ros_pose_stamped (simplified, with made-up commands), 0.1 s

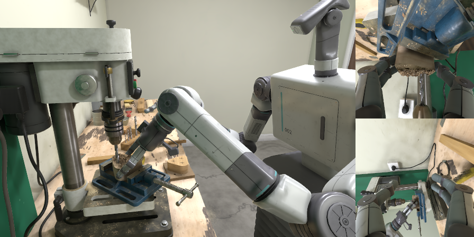R 608 -318 1028, 95 28 -10, -10 -3 -99, 70, tips 0 -44 146, 12 43 146, -12 43 147. L 729 -3 1022, 61 -25 -75, 38 92 0, 70, tips 0 47 145, 12 -40 146, -12 -40 147. Camera 760 565 1338, -28 -90 -32, -95 30 -1
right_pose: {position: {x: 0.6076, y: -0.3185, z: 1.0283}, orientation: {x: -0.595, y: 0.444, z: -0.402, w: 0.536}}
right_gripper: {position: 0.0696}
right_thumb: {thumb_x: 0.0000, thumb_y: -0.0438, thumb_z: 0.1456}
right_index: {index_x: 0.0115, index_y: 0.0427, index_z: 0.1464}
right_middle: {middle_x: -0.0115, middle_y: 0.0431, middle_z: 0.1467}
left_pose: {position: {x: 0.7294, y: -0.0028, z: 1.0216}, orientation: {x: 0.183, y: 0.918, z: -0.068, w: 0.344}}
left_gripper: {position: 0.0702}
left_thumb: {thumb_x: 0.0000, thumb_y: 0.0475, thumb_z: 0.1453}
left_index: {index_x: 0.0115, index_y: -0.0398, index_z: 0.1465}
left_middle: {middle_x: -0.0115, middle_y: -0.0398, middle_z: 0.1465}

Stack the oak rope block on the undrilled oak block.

right_gripper: {position: 0.0697}
right_thumb: {thumb_x: 0.0000, thumb_y: -0.0438, thumb_z: 0.1460}
right_index: {index_x: 0.0115, index_y: 0.0430, index_z: 0.1469}
right_middle: {middle_x: -0.0115, middle_y: 0.0428, middle_z: 0.1467}
left_pose: {position: {x: 0.7209, y: -0.0085, z: 1.0219}, orientation: {x: 0.184, y: 0.918, z: -0.068, w: 0.344}}
left_gripper: {position: 0.0552}
left_thumb: {thumb_x: 0.0000, thumb_y: 0.0308, thumb_z: 0.1436}
left_index: {index_x: 0.0115, index_y: -0.0263, index_z: 0.1447}
left_middle: {middle_x: -0.0115, middle_y: -0.0259, middle_z: 0.1447}
